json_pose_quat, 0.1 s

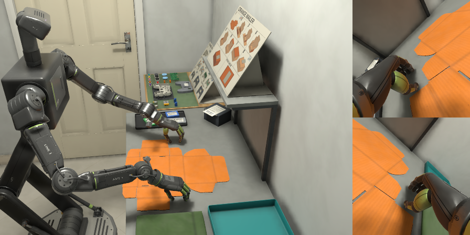R 606 -269 788, 21 1 -98, 97 12 20, 36, tips 15 21 125, 21 72 125, 4 72 125, -12 73 122, -28 74 109. L 603 153 784, 20 -3 -98, -97 11 -20, 35, tips 15 -22 125, 21 -72 125, 4 -72 125, -12 -73 122, -28 -74 109. Base. Camera 573 -1377 1850, 2 86 -52, 100 -3 -1
{"right": {"position": [0.606, -0.269, 0.788], "rotation": [0.074, 0.661, 0.744, 0.072], "gripper": 0.036, "thumb": [0.015, 0.021, 0.125], "index": [0.021, 0.072, 0.125], "middle": [0.004, 0.072, 0.125], "ring": [-0.012, 0.073, 0.122], "little": [-0.028, 0.074, 0.109]}, "left": {"position": [0.603, 0.153, 0.784], "rotation": [0.066, -0.663, 0.741, -0.077], "gripper": 0.035, "thumb": [0.015, -0.022, 0.125], "index": [0.021, -0.072, 0.125], "middle": [0.004, -0.072, 0.125], "ring": [-0.012, -0.073, 0.122], "little": [-0.028, -0.074, 0.109]}, "base": [0.000, 0.000, 0.000]}

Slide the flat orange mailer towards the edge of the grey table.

{"right": {"position": [0.606, -0.270, 0.786], "thumb": [0.015, 0.021, 0.124], "little": [-0.028, 0.075, 0.110]}, "left": {"position": [0.604, 0.152, 0.783], "little": [-0.028, -0.075, 0.109]}}
